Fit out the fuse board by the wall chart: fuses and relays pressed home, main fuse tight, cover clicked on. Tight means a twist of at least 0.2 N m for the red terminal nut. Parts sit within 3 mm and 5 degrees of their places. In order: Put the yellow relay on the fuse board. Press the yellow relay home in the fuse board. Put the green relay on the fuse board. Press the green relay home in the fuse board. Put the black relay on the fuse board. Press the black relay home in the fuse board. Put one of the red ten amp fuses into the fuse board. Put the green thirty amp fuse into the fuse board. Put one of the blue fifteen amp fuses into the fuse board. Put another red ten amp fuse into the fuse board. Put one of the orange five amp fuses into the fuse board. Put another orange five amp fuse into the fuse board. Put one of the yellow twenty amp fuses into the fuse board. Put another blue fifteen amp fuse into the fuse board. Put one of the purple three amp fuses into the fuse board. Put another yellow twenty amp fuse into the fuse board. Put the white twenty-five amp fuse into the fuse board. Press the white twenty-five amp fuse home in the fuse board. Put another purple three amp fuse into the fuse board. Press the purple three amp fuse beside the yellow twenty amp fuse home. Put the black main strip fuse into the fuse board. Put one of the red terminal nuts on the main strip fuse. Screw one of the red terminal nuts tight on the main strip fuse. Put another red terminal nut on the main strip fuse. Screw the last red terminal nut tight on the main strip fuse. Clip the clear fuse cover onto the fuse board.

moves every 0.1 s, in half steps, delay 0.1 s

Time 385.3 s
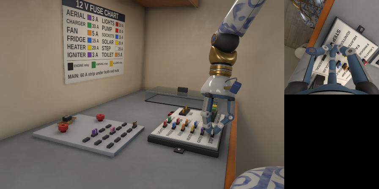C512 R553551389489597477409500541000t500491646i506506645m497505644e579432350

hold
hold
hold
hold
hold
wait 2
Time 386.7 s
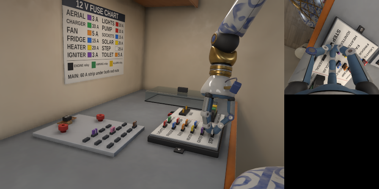C512 R553551389489597477409500541000t500491646i506506645m497505644e579432350

hold
hold
R505490513
R502494509
R499496504
R498498500
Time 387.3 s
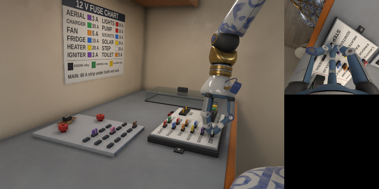C512 R553551389489597478409500541000t500491646i506506645m497505644e579432350

Rm534477458
R500498500
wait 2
Rt500520488i477485481m521486482
Rt500500501i499500500m501500500
Rt500499500i501500500m499500500
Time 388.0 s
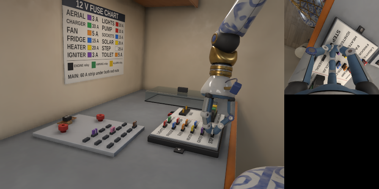C512 R553551389489597478409499541000t500491646i506506645m496506644e579432349

R498498500t500499500i501500500m499500500
Rt500499499i501500499m499500499
Rt500499499i501500499m499501499
Rt500495499i505502500m494502500
Rt500493499i506502500m493502501
Rt500495500i506501501m493502502
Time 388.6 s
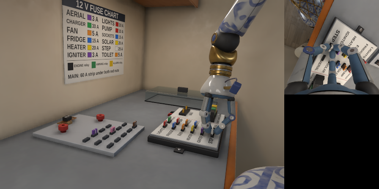C512 R553550389489597479409499541011t500485646i510508646m491508645e579431349

Rt500499501
Rm497500501
R500498500m497500501
R500492500m496500501
R500482498
R498476498t500495500i505503500m495503500
